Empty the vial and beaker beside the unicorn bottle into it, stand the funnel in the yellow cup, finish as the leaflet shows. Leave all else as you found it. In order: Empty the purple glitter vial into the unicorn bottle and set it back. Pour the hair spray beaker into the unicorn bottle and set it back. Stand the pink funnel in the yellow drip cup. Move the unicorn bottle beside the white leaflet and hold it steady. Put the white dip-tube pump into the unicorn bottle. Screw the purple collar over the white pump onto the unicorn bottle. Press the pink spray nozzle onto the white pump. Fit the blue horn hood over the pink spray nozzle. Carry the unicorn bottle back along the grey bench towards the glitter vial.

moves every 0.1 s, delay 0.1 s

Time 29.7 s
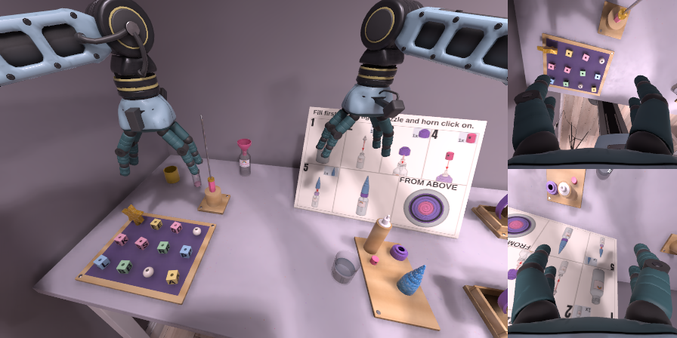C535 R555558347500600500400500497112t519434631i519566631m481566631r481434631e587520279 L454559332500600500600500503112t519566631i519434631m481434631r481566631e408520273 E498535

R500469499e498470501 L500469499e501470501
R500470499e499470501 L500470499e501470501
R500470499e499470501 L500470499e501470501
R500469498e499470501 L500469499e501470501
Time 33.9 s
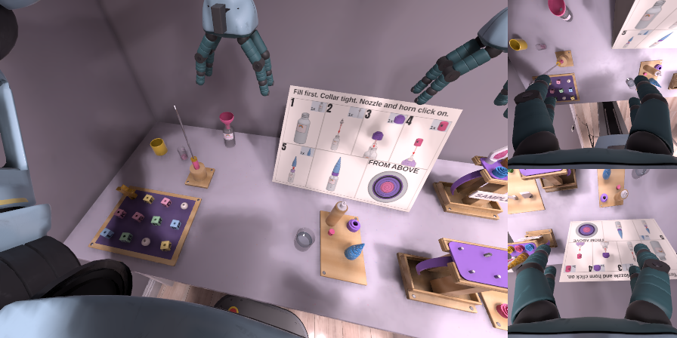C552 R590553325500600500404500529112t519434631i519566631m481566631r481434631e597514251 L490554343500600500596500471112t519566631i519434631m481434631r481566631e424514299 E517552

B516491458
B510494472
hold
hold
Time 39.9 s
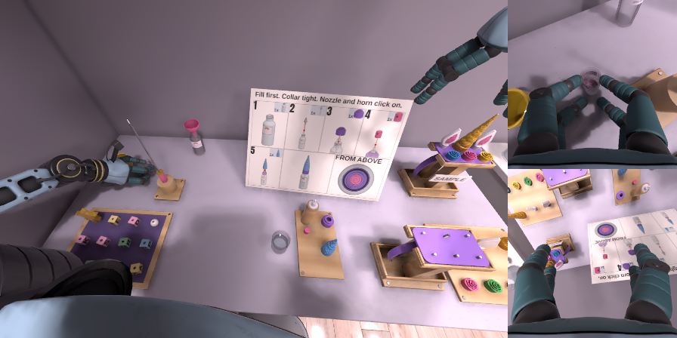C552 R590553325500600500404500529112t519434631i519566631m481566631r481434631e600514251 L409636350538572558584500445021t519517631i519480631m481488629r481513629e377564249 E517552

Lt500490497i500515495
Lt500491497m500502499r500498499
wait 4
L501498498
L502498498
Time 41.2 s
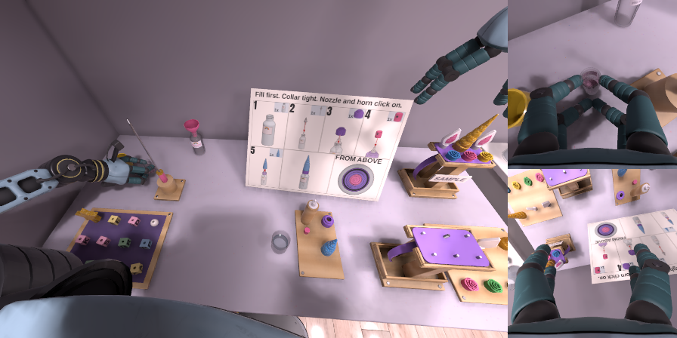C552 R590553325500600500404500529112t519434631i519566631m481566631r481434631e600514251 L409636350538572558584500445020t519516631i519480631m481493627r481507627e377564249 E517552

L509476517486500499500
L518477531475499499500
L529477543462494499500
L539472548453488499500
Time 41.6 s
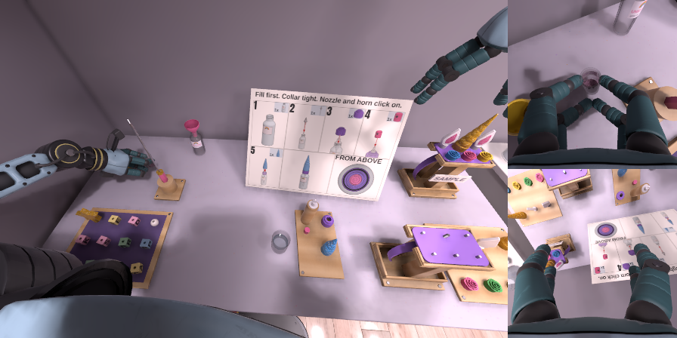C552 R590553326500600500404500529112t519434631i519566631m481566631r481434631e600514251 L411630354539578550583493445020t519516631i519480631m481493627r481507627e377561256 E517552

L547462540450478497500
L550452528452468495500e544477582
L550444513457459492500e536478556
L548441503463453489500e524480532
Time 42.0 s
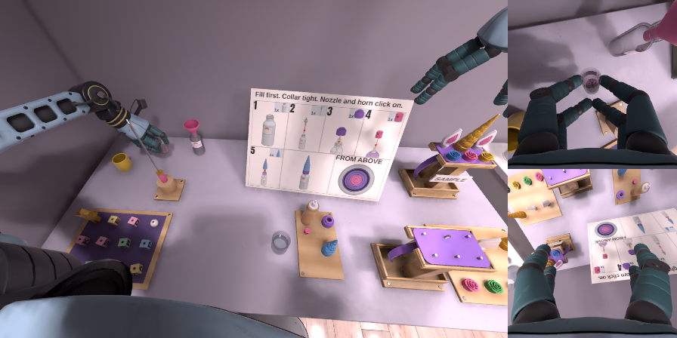C552 R590553325500600500404500529112t519434631i519566631m481566631r481434631e600514250 L423622366537592512590467472020t519516631i519480631m481493627r481507627e386555285 E517552

L548445500469449486500
L550452502475447483500
L554466509481446481500
L554479515486447480500
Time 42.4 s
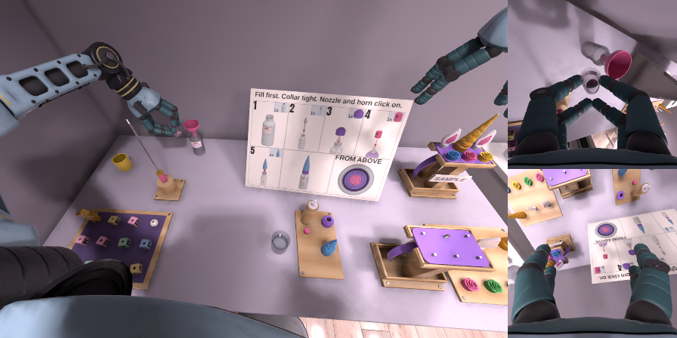C552 R590553325500600500404500529112t519434631i519566631m481566631r481434631e600514250 L438605367547588501583456533020t519516631i519480631m481493627r481507627e391550293 E517552

L546495516491456482500
L534505513495467486500
L520508508498480491500
L510506503500489495500
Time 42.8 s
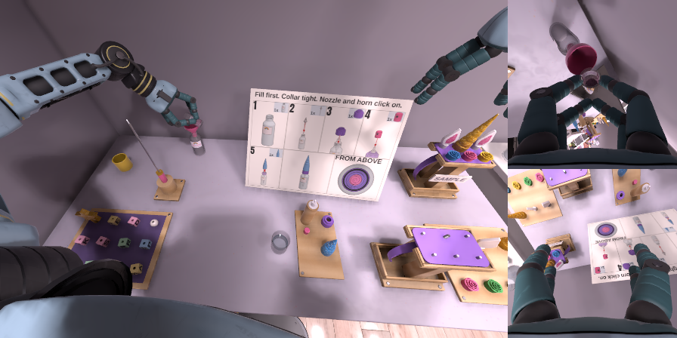C552 R590553325500600500404500529112t519434631i519566631m481566631r481434631e600514251 L453600373558580517548450572020t519516631i519480631m481493627r481507627e391550293 E517552

hold
L501501499
hold
hold
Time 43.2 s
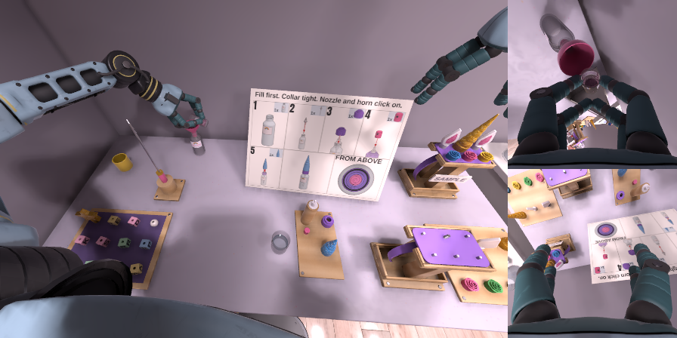C552 R590553325500600500404500529112t519434631i519566631m481566631r481434631e600514250 L456602374560577522539449577020t519516631i519480631m481493627r481507627e391551292 E517552

hold
L499498498498500491500
L497497498495501481500
L494496499493501474500
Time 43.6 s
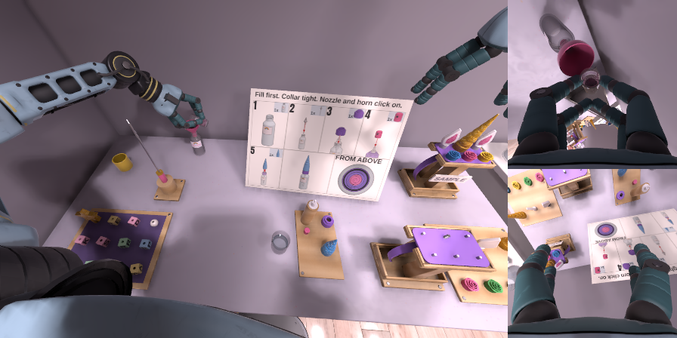C552 R590553325500600500404500529112t519434631i519566631m481566631r481434631e600514250 L456602374561576522538448577020t519516631i519480631m481493627r481507627e391551292 E517552

L492496501493500471500
L491497501493500471500
L492498501493499472500
L492498501493499473500
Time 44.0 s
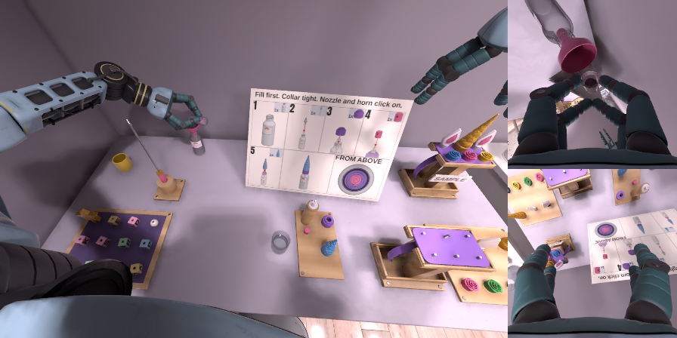C552 R590553325500600500404500529112t519434631i519566631m481566631r481434631e600514250 L455601374580558516523446581020t519516631i519480631m481493627r481507627e390555292 E517552

L493499501494499475500
L494499502495500479500
L495499501496500482500e509508509
L495498501496500485500
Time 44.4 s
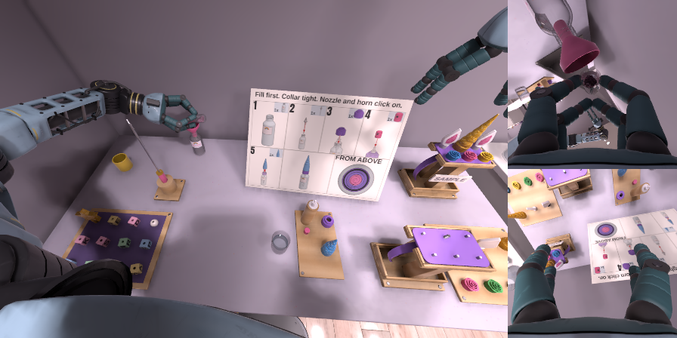C552 R590553325500600500404500529112t519434631i519566631m481566631r481434631e600514250 L452600374593535513508448585020t519516631i519480631m481493627r481507627e392559294 E517552

L496499500496500486500
L496499500496500486500
L497500499497500486500
L496499500497500486500
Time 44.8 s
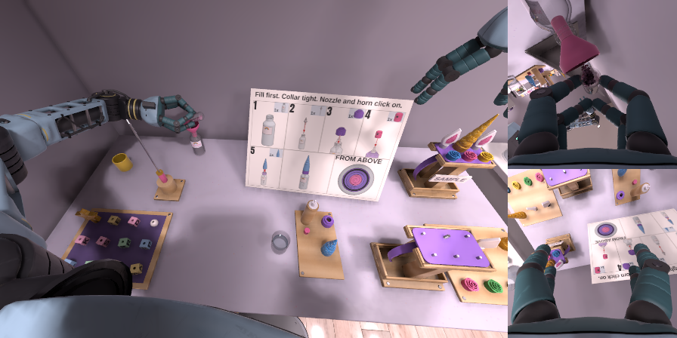C552 R590553325500600500404500529112t519434631i519566631m481566631r481434631e600514250 L451600375597521512500451587020t519516631i519480631m481493627r481507627e394562296 E517552

L496500500497500487500
L496500500496500487500
L497500499496500487500
L498500499
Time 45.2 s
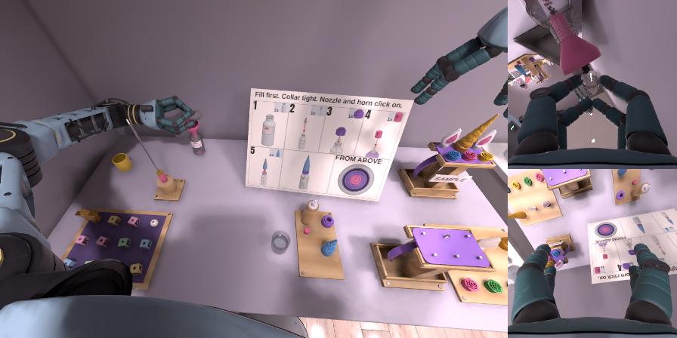C552 R590553325500600500404500529112t519434631i519566631m481566631r481434631e600514250 L450600375599507511493454589020t519516631i519480631m481493627r481507627e397565298 E517552

L499499499499500494500
hold
hold
hold
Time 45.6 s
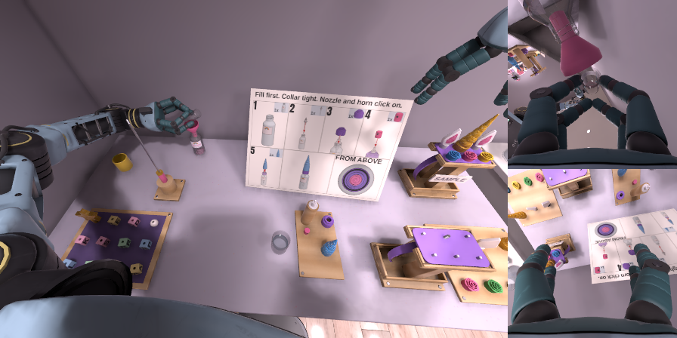C552 R590553325500600500404500529112t519434631i519566631m481566631r481434631e600514250 L449600375599498511489457590020t519516631i519480631m481493627r481507627e399568300 E517552

hold
L505495497504500514500
L509491496508500527500t500492498i500516495
L508487492513503532500
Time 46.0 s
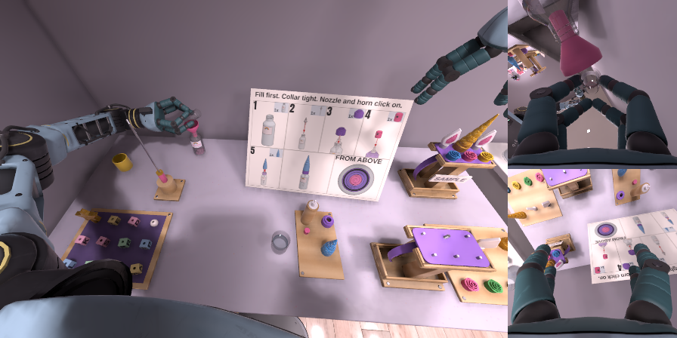C552 R590553325500600500404500529112t519434631i519566631m481566631r481434631e600514250 L449600375599500511490457590020t519516631i519480631m481493627r481507627e399567299 E517552

L503488488518508530500
L490495484526517525500
L477503480533525522500
L465513479539532522500
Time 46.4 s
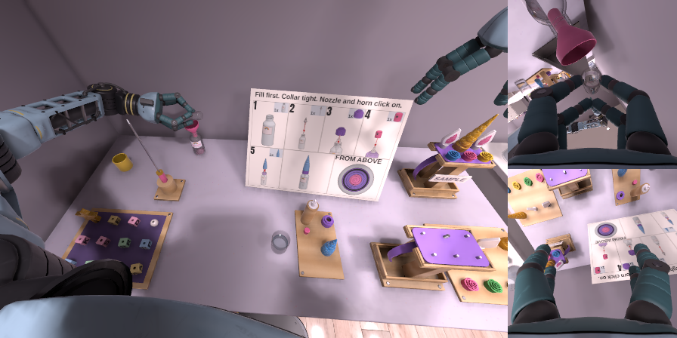C552 R590553325500600500404500529112t519434631i519566631m481566631r481434631e600514251 L450597373595530507512442580020t519517632i519481631m481493627r481507627e393559295 E517552

L459522480543535522500
L459532486545536523500
L460542491546535524500e500498500
L461549495548533526500e495500495
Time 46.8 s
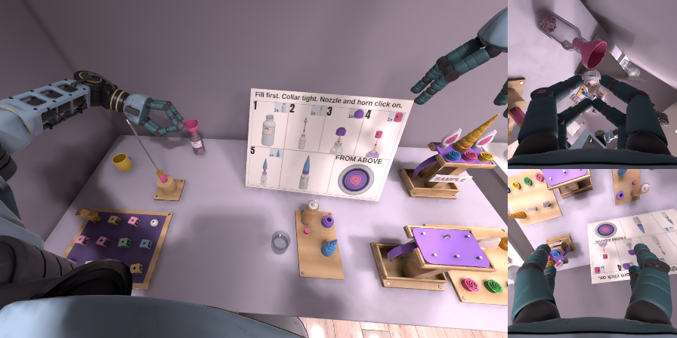C552 R590553325500600500404500529112t519434631i519566631m481566631r481434631e600514250 L439604367585552494550423539020t519517632i519481631m481493627r481507627e393558294 E517552

L460552495549531526500e486498483
L458550490551526527500
L457546482552521528500
L458538470553514528500
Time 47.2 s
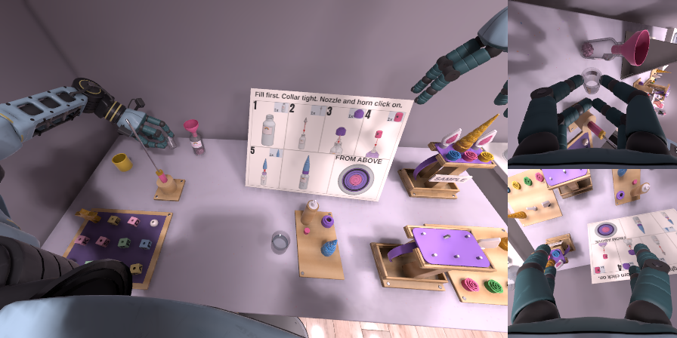C552 R590553325500600500404500529112t519434631i519566631m481566631r481434631e600514250 L426620365567575502573435480020t519517632i519481631m481493627r481507627e389558290 E517552

L461528460553508526500
L469518456547502522500
L478511459538499517500
L488510471525498511500
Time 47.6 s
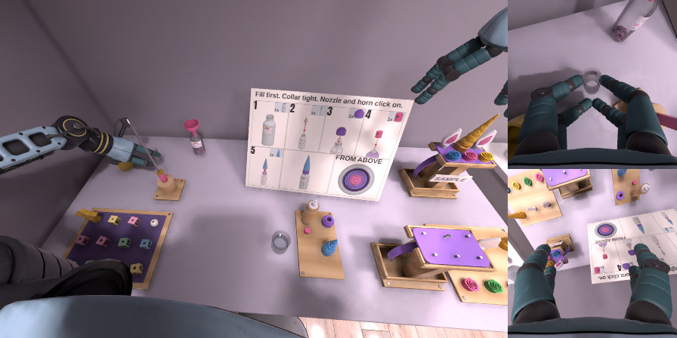C552 R590553325500600500404500529112t519434631i519566631m481566631r481434631e600514251 L412632357546580539582480446020t519517632i519481631m481493627r481507627e378558265 E517552

L495513484t500493498i500511496m500501500r500499500
L499511494t500497499i500504499
Lt500501500i500499500m500499500r500501500
Lt500503500i500497500m500497500r500503500
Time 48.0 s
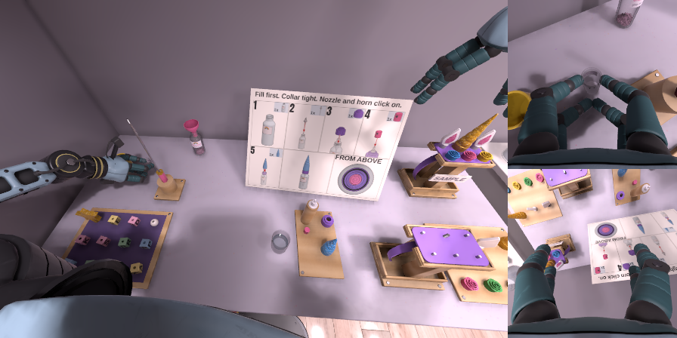C552 R590553326500600500404500529112t519434631i519566631m481566631r481434631e600514251 L409635350538573557584500445021t519517632i519480631m481493627r481507627e376557253 E517552

L500500498t500505500i500495500m500495500r500505500
Lt500510499i500491499m500487502r500513502
Lt500507499i500495500m500486503r500514503
Lt500503500i500499500m500488503r500512503
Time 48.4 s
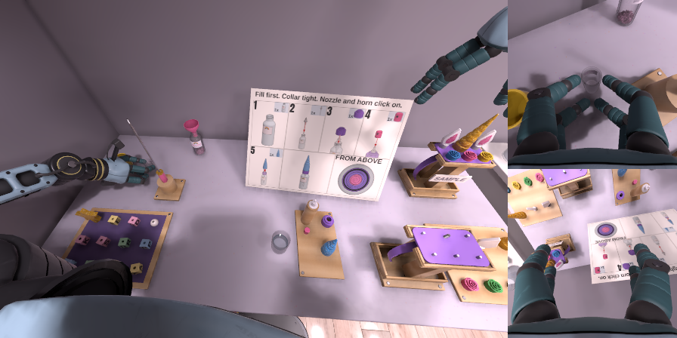C552 R590553325500600500404500529112t519434631i519566631m481566631r481434631e600514251 L409636350538573557584500445032t519523632i519475631m481488628r481512628e376557253 E517552

Lm500492502r500508502
Lt500499500
Lm500497501r500503501
hold
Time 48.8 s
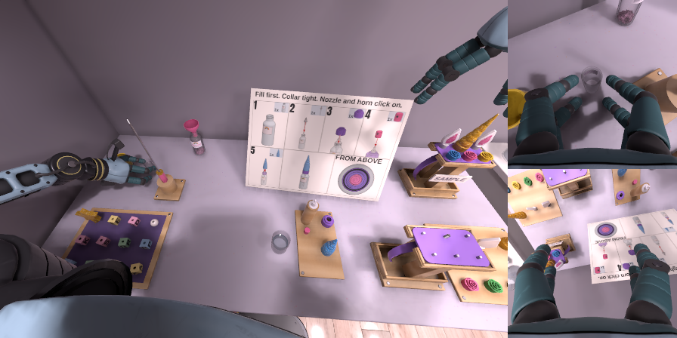C552 R590553325500600500404500529112t519434631i519566631m481566631r481434631e600514251 L409636350538573557584500445036t519526631i519474631m481476631r481525631e376557253 E517552

hold
L496486491
L491473484t500506500i500494500m500494500r500506500
L487463478499502500500t500515500i500485500m500485500r500515500
L487461478496506501500
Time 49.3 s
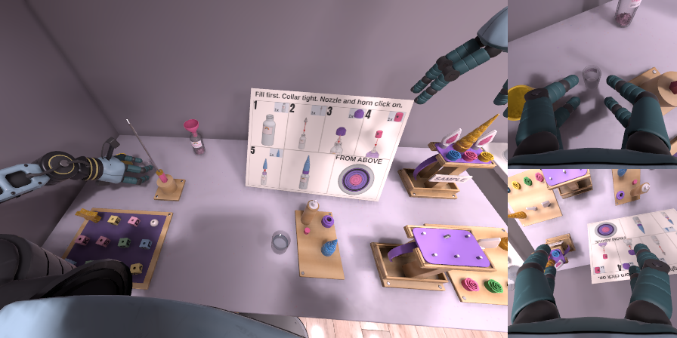C552 R590553325500600500404500529112t519434631i519566631m481566631r481434631e600514251 L407632347537573557584500445041t519529631i519472631m481472631r481528631e376556250 E517552

L490466481488516502500
L495471484479528503500
L499472481472540504500
L504470473469549504500
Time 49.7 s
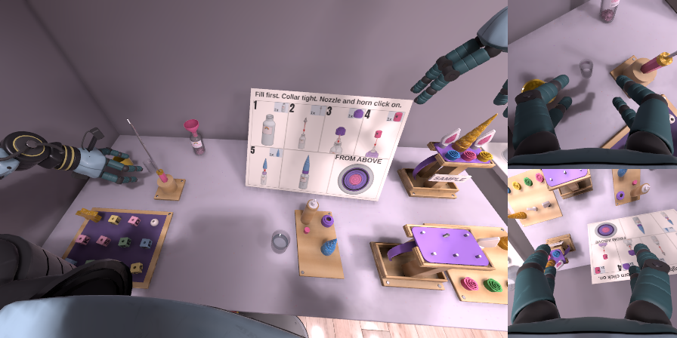C552 R590553326500600500404500529112t519434631i519566631m481566631r481434631e600514251 L404622342544581539573493432064t519540631i519460631m481460631r481540631e376555245 E517552

L508465458471555505500m500499500r500501500
L514461445475557505500
L523460436482554507500
L533461434487550510500e499500501
